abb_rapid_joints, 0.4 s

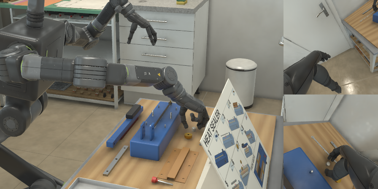R joints 108 24 -112 78 69 -45 59, 667 -79 37, 2 4 -100, 98 19 3, 32, tips 15 22 124, 23 68 126, 6 69 125, -10 40 64, -21 39 59. L joints 16 68 35 125 76 -102 21, 386 428 194, 0 0 -100, -100 0 0, 96, tips 15 12 123, 21 -106 124, 4 -106 125, -13 -107 122, -28 -104 102. Torso joints 174. Base. Camera 735 -1506 753, -16 91 -39, 98 17 -1
T_ROB_R: MoveAbsJ [107.7,23.6,-112.5,78.1,68.5,-45.4,58.7], vmax, fine, tool0;
T_ROB_R: g_MoveTo 31.8;
T_ROB_R: Set_thumb [15.0,22.1,124.0];
T_ROB_R: Set_index [23.3,68.4,125.7];
T_ROB_R: Set_middle [5.9,69.3,124.9];
T_ROB_R: Set_ring [-9.8,39.6,64.3];
T_ROB_R: Set_little [-21.3,39.1,58.8];
T_ROB_L: MoveAbsJ [15.8,68.2,35.0,124.9,75.6,-101.8,21.4], vmax, fine, tool0;
T_ROB_L: g_MoveTo 96.0;
T_ROB_L: Set_thumb [15.0,12.0,123.1];
T_ROB_L: Set_index [21.1,-105.6,124.2];
T_ROB_L: Set_middle [4.0,-106.2,125.3];
T_ROB_L: Set_ring [-12.6,-106.9,121.5];
T_ROB_L: Set_little [-28.1,-104.4,102.2];
Set_torso [173.9];
Set_base [0.0,0.0,0.0];

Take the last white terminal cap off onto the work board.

T_ROB_R: MoveAbsJ [111.8,27.4,-111.0,83.3,70.8,-48.7,57.4], vmax, fine, tool0;
T_ROB_R: g_MoveTo 20.7;
T_ROB_R: Set_thumb [15.5,33.1,122.8];
T_ROB_R: Set_index [23.3,62.8,124.3];
T_ROB_R: Set_middle [5.9,65.0,124.1];
T_ROB_R: Set_ring [-9.8,40.1,65.1];
T_ROB_R: Set_little [-21.4,39.2,58.8];
T_ROB_L: MoveAbsJ [15.8,68.2,35.0,124.8,75.7,-101.8,21.4], vmax, fine, tool0;
Set_base [0.1,-0.1,0.0];
